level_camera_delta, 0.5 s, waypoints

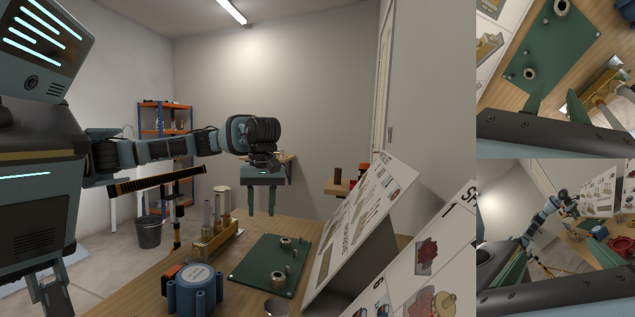R -421 47 241, 65 7 76, 68 39 -62, 110. L 61 213 598, 0 100 0, -100 0 0, 41. Camera 324, 0 13 99, 100 0 0

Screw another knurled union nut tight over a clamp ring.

R501500500 L566546508500420500500
